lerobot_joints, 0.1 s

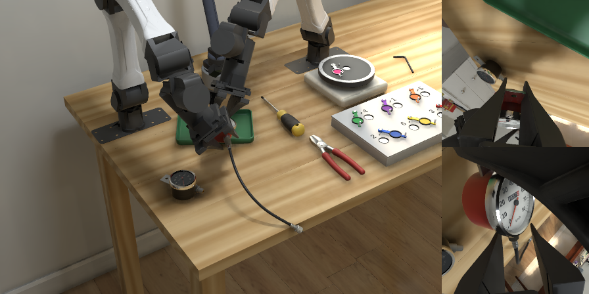R joints -1 0 116 42 60 26, 375 -205 108, 35 49 -80, 25 77 58, 40. L joints 63 31 77 36 92 40, 282 -175 92, 30 -50 -81, 43 83 -35, 23. Camera 1326 -774 924, -69 40 -60, 52 85 -3
{"right_j1.pos": -1.2, "right_j2.pos": -0.3, "right_j3.pos": 115.5, "right_j4.pos": 41.6, "right_j5.pos": 60.2, "right_j6.pos": 26.4, "right_grip.pos": 53, "left_j1.pos": 62.5, "left_j2.pos": 31.2, "left_j3.pos": 77.1, "left_j4.pos": 35.9, "left_j5.pos": 92.1, "left_j6.pos": 39.9, "left_grip.pos": 31}

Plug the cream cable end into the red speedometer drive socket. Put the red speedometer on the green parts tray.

{"right_j1.pos": -1.2, "right_j2.pos": -0.4, "right_j3.pos": 115.5, "right_j4.pos": 41.6, "right_j5.pos": 60.2, "right_j6.pos": 26.4, "right_grip.pos": 53, "left_j1.pos": 62.5, "left_j2.pos": 31.2, "left_j3.pos": 77.1, "left_j4.pos": 35.9, "left_j5.pos": 92.1, "left_j6.pos": 39.9, "left_grip.pos": 18}
